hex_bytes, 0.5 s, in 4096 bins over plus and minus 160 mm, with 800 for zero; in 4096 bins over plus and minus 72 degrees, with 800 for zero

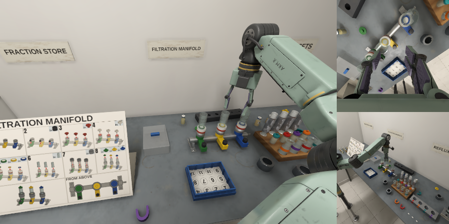R 271 272 445, 0 100 0, 79 0 -61, 58. Base. Camera 1354, 0 55 83, 100 0 0

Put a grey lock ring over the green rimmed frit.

738D958858007FA5C0656800800800
